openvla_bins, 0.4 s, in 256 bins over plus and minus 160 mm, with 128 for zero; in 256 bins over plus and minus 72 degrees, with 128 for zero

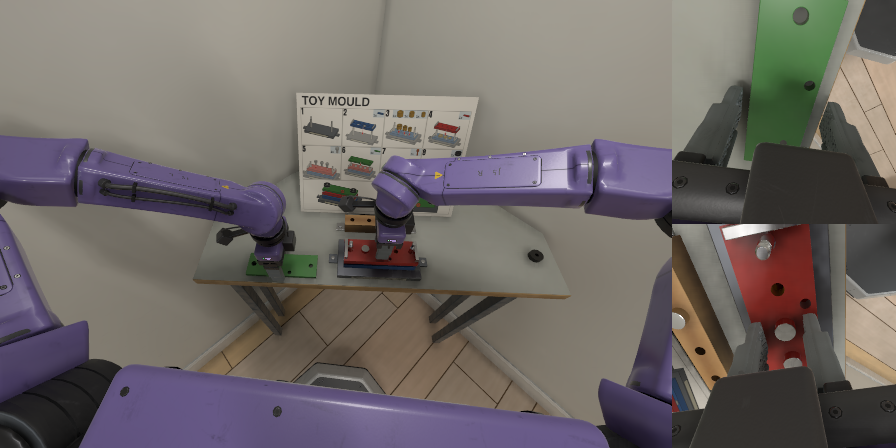R 105 51 604, 0 56 83, -4 83 -56, 34. L -132 88 629, 0 56 83, -4 82 -56, 69. Base. Camera 1422, 0 -56 -83

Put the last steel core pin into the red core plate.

141 84 154 128 128 128 91 128 128 128 128 128 128 188 128 128 128
